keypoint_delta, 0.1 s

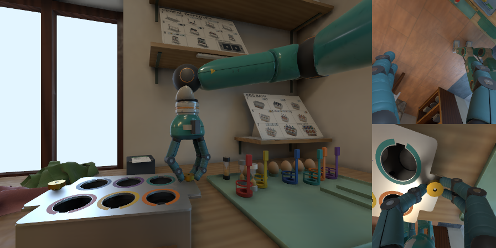R 5 124 384, 1 100 0, 88 -1 48, 21, tips 0 -19 145, 12 18 146, -12 20 146. L -429 -10 -330, 0 100 0, 70 0 72, 126, tips 0 75 145, 12 -74 147, -12 -74 147. Base. Head -46 0. Camera 232, 0 0 100, 100 0 0

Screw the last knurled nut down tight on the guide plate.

R502499500507500519488500481t500508497i500495498m500494498 L500500500 B500500500
